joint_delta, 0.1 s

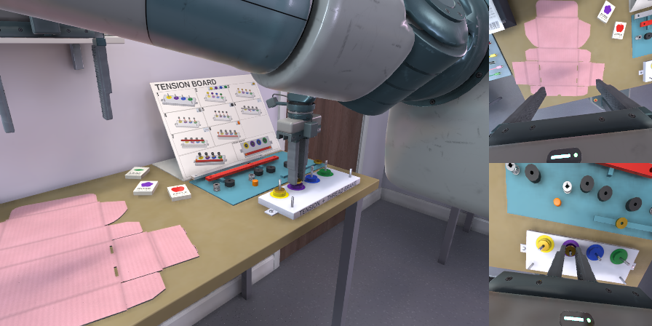R joints 83 24 -96 124 -100 87 -87, 443 -46 42, 0 0 -100, 14 -99 0, 25. L joints 137 74 -122 113 106 -98 36, 471 473 271, 0 0 -100, 0 -100 0, 128. Torso joints 671. Base. Camera -106 539 380, 75 -56 -35, -60 -80 0

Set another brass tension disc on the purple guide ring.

R495500497499493498500476 B500500500
